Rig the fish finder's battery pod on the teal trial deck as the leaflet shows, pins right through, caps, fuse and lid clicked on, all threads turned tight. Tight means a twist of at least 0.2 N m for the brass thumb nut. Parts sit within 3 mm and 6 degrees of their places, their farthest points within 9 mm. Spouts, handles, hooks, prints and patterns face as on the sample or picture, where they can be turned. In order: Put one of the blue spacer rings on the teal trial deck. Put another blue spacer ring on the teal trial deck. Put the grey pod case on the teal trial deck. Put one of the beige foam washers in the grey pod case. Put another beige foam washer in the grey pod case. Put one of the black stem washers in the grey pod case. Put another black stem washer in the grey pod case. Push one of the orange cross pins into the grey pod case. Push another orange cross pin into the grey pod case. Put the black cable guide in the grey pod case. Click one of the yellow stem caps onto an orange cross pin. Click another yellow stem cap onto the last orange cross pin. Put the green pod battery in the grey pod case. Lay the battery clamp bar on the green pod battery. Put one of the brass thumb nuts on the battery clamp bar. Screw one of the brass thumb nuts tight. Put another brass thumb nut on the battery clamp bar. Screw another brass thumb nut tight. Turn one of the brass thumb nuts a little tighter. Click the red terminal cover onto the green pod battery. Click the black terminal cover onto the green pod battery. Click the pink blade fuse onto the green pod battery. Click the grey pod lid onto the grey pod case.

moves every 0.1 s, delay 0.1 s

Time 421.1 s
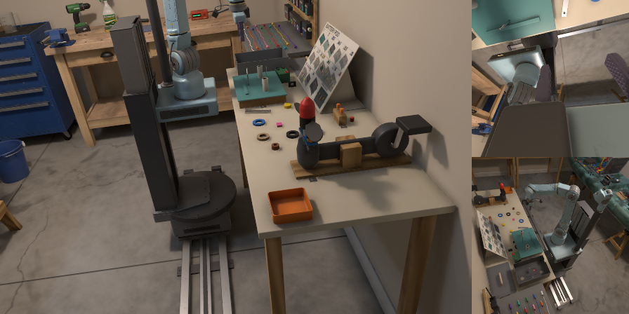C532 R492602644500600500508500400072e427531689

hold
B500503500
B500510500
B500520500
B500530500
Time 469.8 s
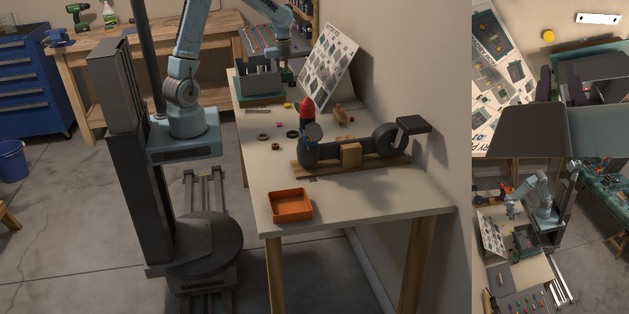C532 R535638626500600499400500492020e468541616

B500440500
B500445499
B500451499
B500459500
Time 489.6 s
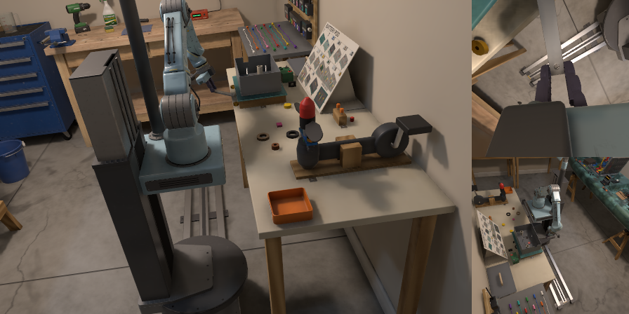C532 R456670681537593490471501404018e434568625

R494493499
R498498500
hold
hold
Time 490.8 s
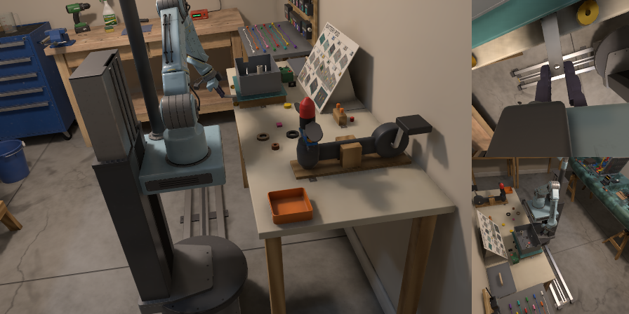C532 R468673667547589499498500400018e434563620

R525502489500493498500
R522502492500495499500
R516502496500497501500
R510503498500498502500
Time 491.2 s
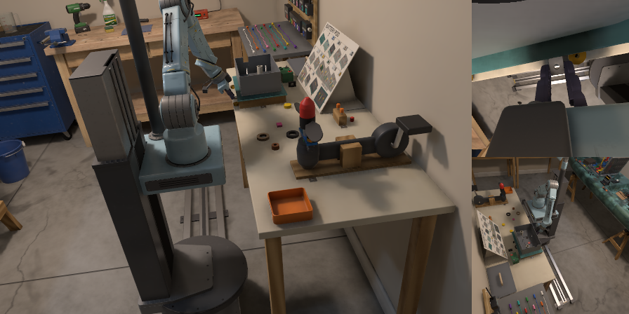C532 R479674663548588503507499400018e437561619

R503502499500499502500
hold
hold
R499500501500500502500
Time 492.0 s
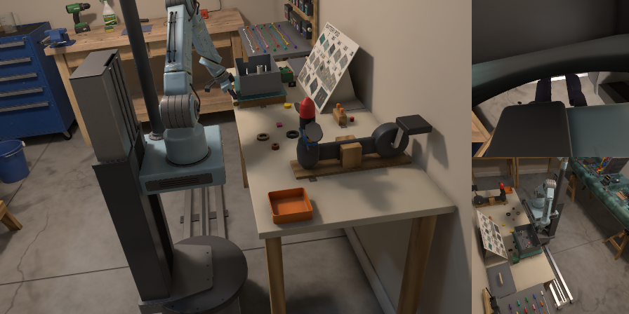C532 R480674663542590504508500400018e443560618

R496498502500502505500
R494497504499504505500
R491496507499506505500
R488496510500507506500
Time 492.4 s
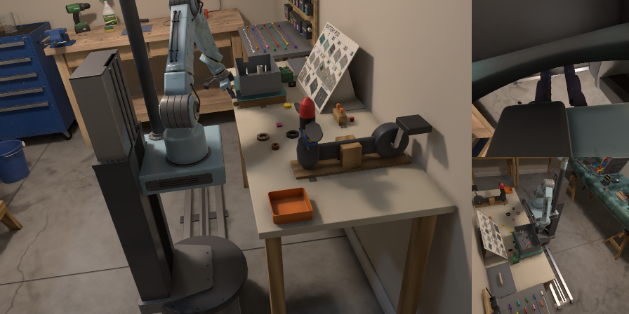C532 R478673664537593501504500400018e446560617

R485496511500509506500
R483497513500510505500
R482498515500511504500
R482498516501511503500
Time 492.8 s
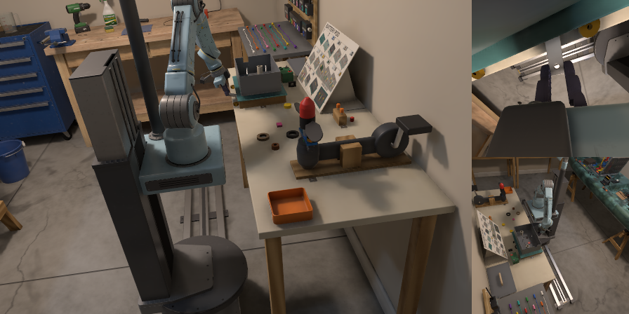C532 R471672670530595497489500401018e448561618

R482498517501511502500
R482499516500510501500
R483500514500509500500
R484500511
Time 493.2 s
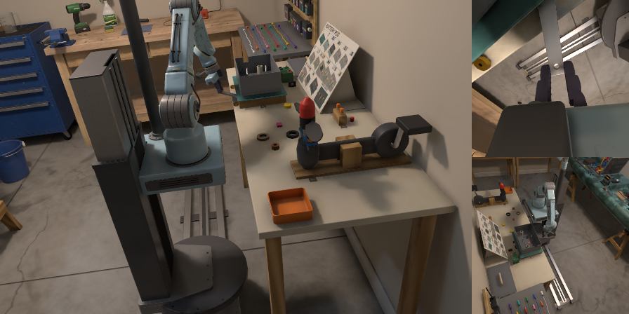C532 R463671677526596493473500404018e445564621

R485500508
R488500505500500500500
R491500503
hold
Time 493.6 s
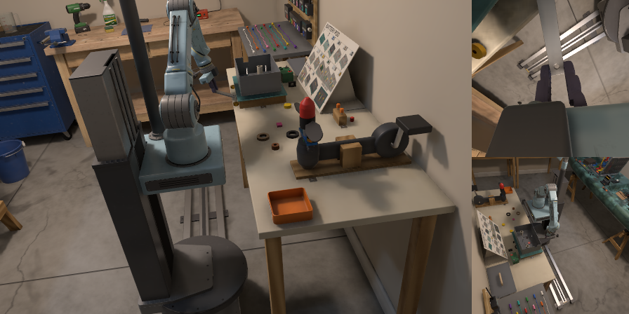C532 R457671680526596492471500404018e441566624

R499500501
R500500500
hold
R500500499
R503501494499499498500
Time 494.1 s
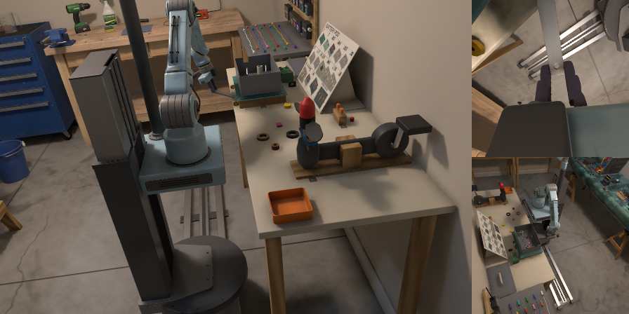C532 R457671680526596492471500404018e441567624

R507502488499498496500
R511502481499496494500
R514503476498495492500
R515503474498496491500
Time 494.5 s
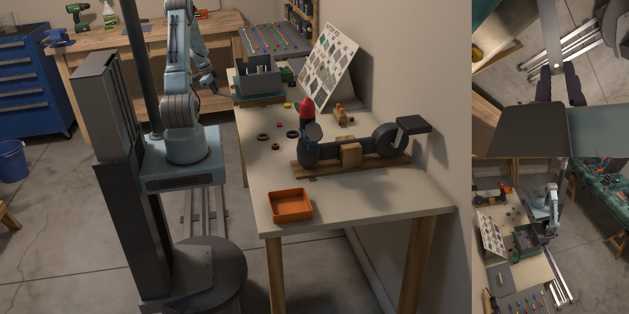C532 R460672675532595492474500403018e439565622

R514503475498496491500
R511502480499496493500e495495495
R507501487499498496500e498497497
R504501493
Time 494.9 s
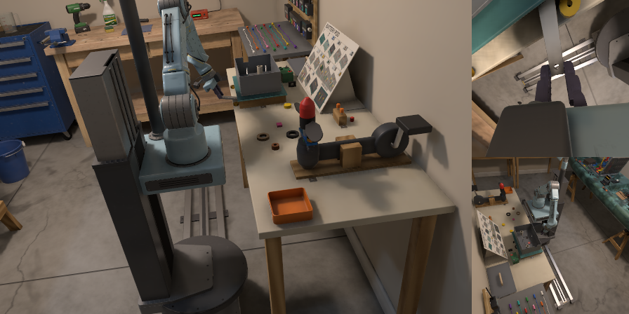C532 R465673665543590492481501402018e435562620

hold
hold
hold
R492495503500498502500
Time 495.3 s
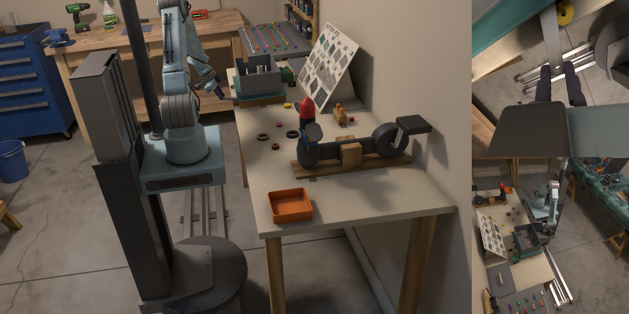C532 R466673663544589492481500402018e435562619

R484489507501496505500
R475482510502494509500
R470479512501494511500
R474482510501495509500
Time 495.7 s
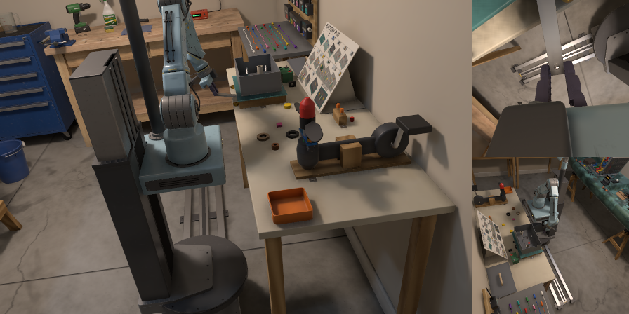C532 R458668666536593496488501401018e436558616

R481488507501496507500
R491494504
hold
R500500500
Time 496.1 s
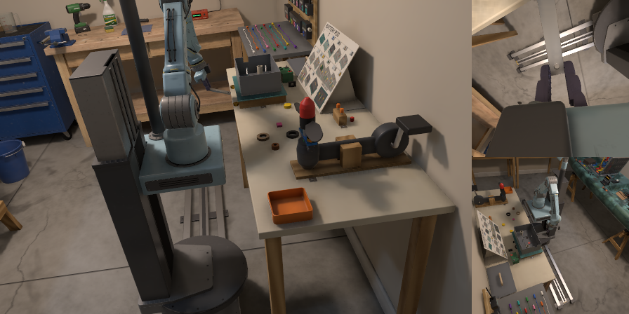C532 R451663669528596499492501400018e438556613

hold
hold
hold
R500490500
R500478500
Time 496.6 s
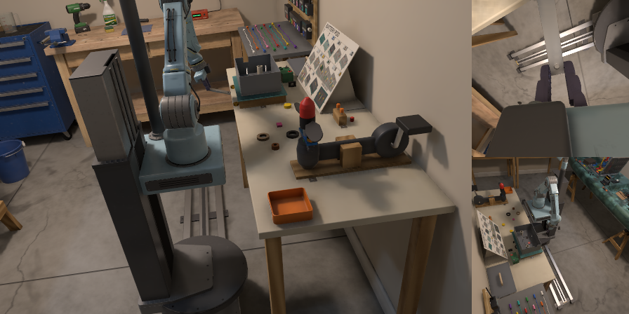C532 R451663669528596498492501400018e438555613

R500464500
R500455500
R500450500
R500449499
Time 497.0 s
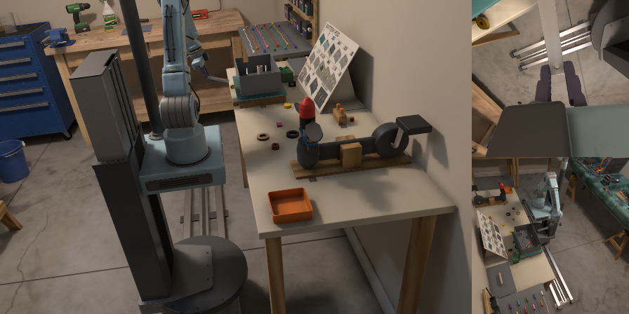C532 R451646669528596499492501400018e439550605

R503451497
R507459494500501499500
R514475488500501498500
R520495481500501497500
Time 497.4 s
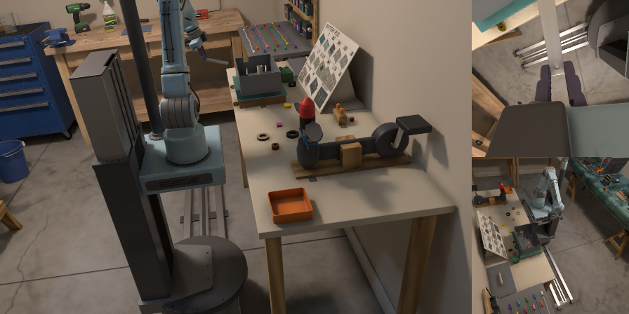C532 R453626667529596499491501400018e439543595

R527511474499503496500
R531521470499503496500
R534525467499503496500
R535525466500503495500
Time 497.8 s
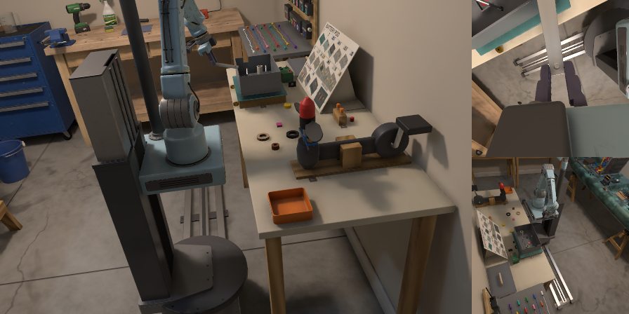C532 R465632655534594496488501401018e441540589

R533525467500503495500
R534526467499504495500
R534525467499504495500
R533525468499503495500
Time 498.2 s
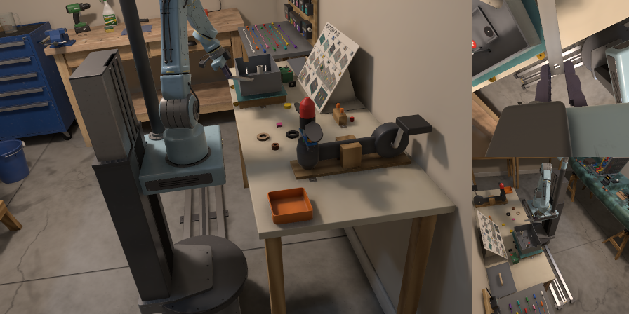C532 R480643640540591494483501401018e444539587

R534526467499503496500
R534526467499503496500
R532527468499503495500
R529530471499503495500
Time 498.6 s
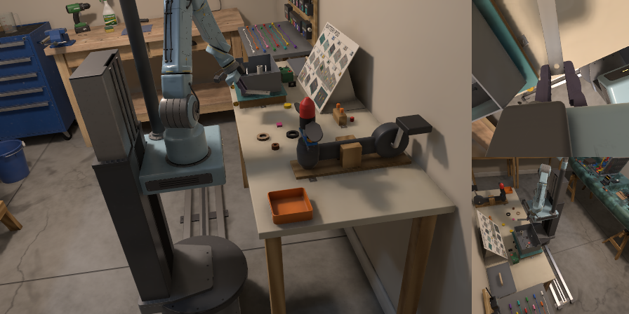C532 R495655625546588491479501402018e448541590

R525534476499503496500
R521536480499502497500
R511530489
R504522495
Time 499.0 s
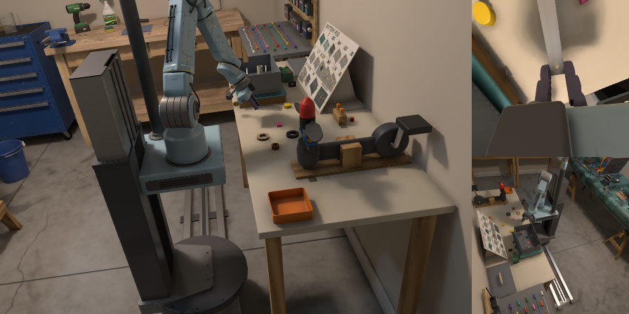C532 R505670615550586488475501403018e450550604

R500511499
hold
R500500500
hold
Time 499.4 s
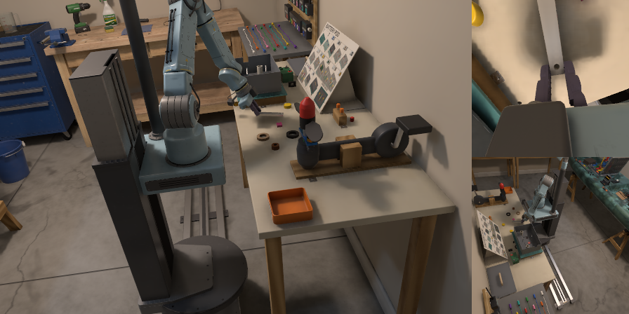C532 R505674614550586488475501403018e448555611

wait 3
R500500501
R501500501
hold
hold
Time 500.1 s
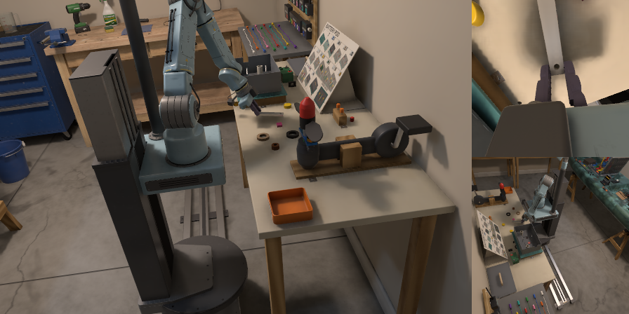C532 R505674614550586488475501403018e448555612

hold
R500506500499501499500
R500512500
R499513500e501511512
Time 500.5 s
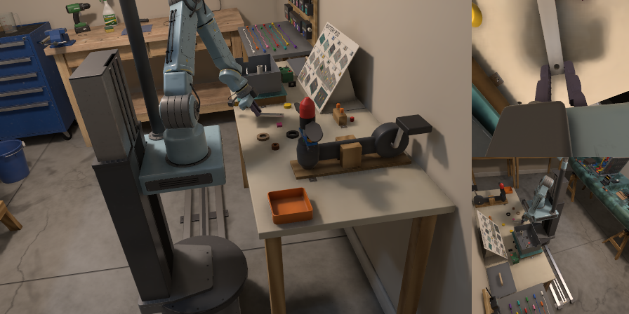C532 R505676614550585487474500403018e448556613

R499509500500500499500e505507506
R500505499
R500502500
hold
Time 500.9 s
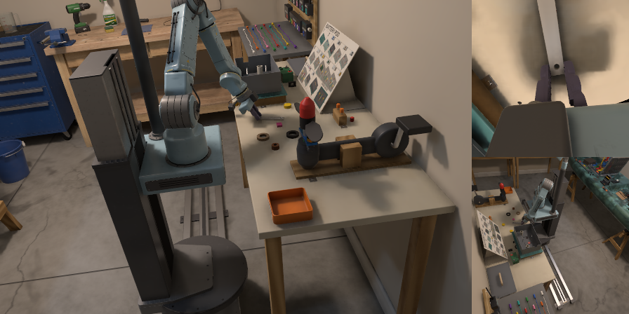C532 R505679614551585486474500403018e449560616

hold
R500500500500500500510
R500500500500500500508
hold
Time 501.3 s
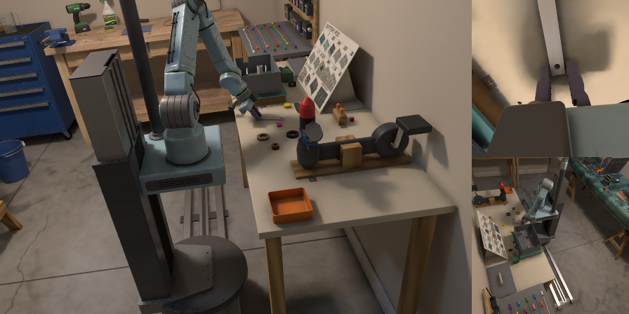C532 R505679614551585487474500403026e449560616

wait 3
R500500501
R501498502e504497496
R501491501
R501483497500501501500
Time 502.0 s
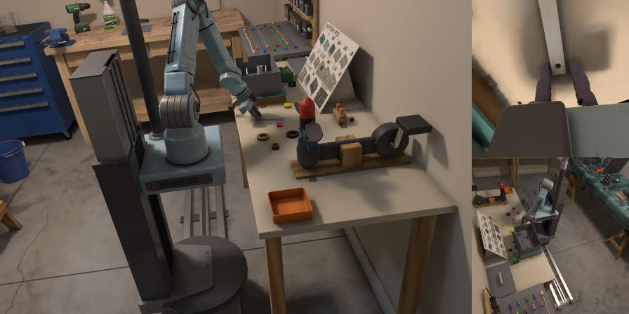C532 R505679615551585486474500403027e450559616

R500481488502502506500
R502484479503503511530
R503489477503503512500e528479462
R502494480503502511500e525486468
